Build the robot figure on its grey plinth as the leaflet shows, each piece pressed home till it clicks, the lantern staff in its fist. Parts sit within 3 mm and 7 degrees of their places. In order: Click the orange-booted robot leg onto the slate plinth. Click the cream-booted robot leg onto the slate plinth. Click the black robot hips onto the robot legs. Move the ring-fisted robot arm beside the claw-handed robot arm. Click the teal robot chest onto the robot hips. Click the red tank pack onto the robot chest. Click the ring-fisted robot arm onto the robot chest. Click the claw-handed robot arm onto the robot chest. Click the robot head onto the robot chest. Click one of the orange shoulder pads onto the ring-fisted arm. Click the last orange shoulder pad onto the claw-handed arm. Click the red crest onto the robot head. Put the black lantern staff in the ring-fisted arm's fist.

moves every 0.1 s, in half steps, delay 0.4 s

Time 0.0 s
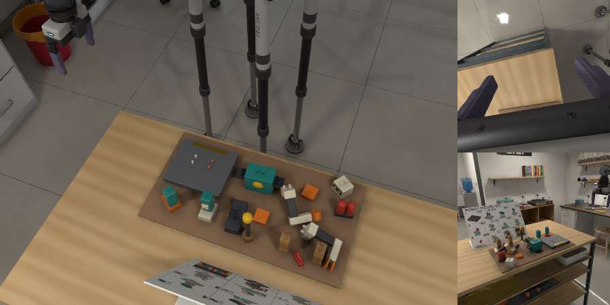C556 R395700457492600497538506592110e381662546

hold
B499502502
B497507508
B494514516
B491521524
B487528531
B485533537
B483537541
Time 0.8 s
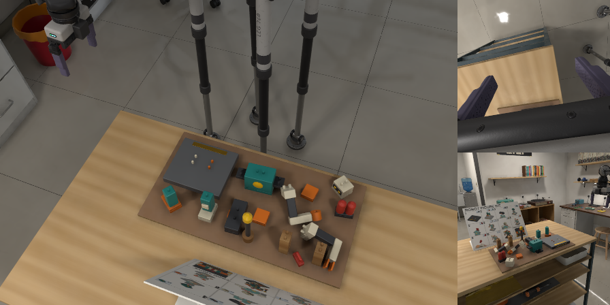C556 R399700455492600497537506593110e382662544

B482539544
B481540546
B481540547
B481539545
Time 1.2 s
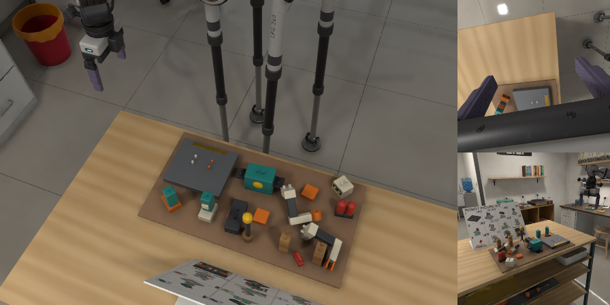C556 R423700441493600496528506596110e397662530

B482537542
B485533537
B487528532
B490522525
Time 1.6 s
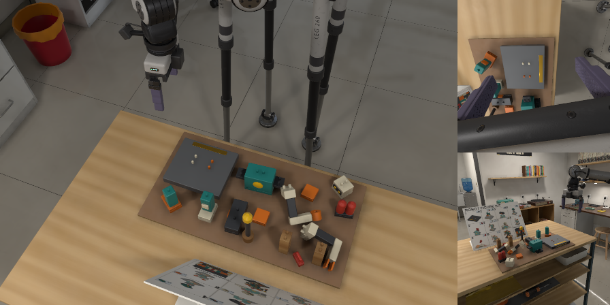C556 R465700425493600495513506599110e428662506

B493515518
B497508510
hold
hold
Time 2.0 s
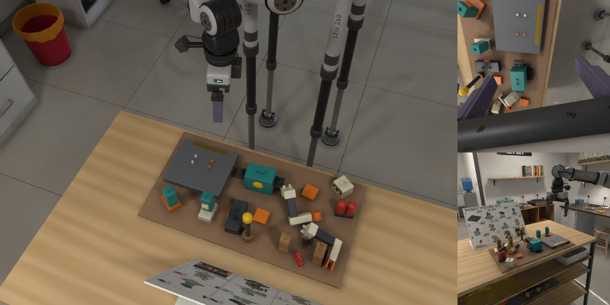C556 R490700418493600495505506600110e444662497

hold
hold
hold
E493500
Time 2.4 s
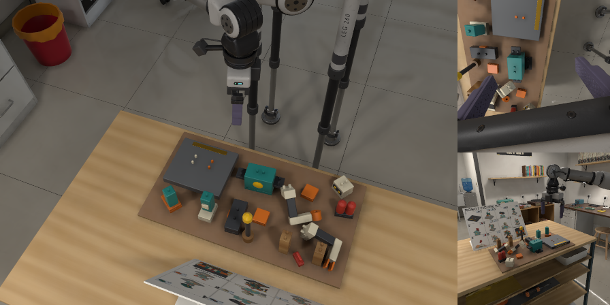C556 R497700416494600494502506600110e451662493

E472500
E440500
E406499
E378499
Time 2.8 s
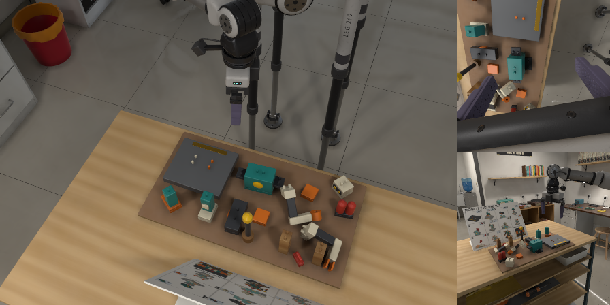C556 R497700416494600494502506600110e451662493

E360499
E354499
E362499
E382499
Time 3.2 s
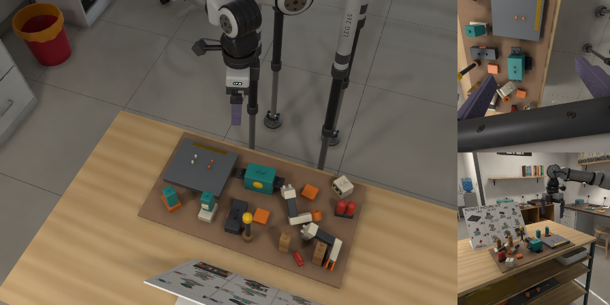C556 R497700416494600494502506600110e451662493

E414499
hold
hold
hold
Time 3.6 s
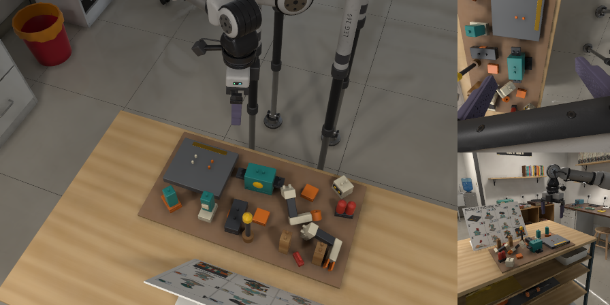C556 R497700416494600494502506600110e451662493

hold
hold
hold
hold
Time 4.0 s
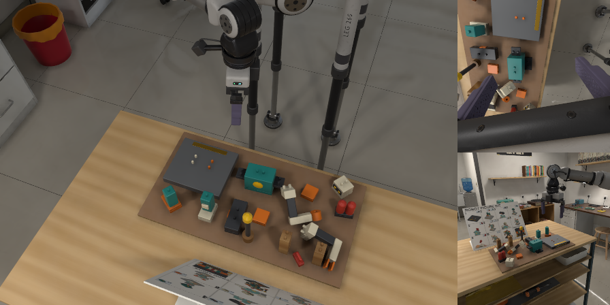C556 R497700416494600494502506600110e451662493

R490508494499498503500
R482516484498494505500
R469526473497488508500
R459534464496484511482
R446540457494478516500
R442544452492474521465
R441544451494472525500
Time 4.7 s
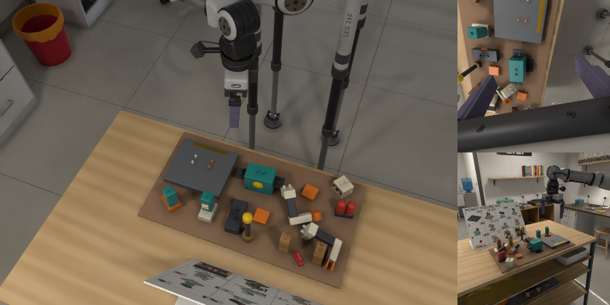C556 R494702414492599493499507600110e451663492

R442542452494472525460
R444540452494472525473
R444542452497474526477
R442546452498474528500
